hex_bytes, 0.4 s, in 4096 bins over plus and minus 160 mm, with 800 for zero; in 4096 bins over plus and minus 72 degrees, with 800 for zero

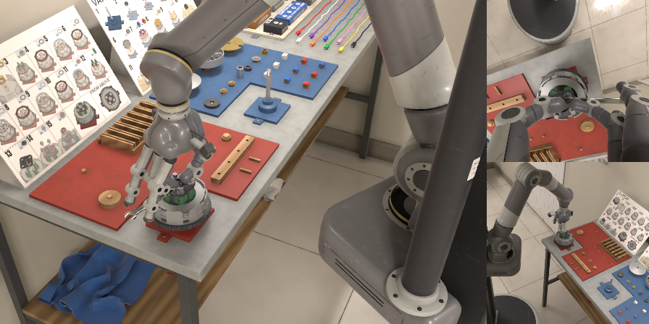R -123 741 878, 0 100 2, -74 1 -67, 8, tips 0 -17 159, 30 95 176, 0 15 161, -30 100 175. Base. Camera 862, 0 61 79, 100 -1 0

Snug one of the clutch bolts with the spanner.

80D8137CC7F47FB60FFFF800800800800800800800800800800800800800800800
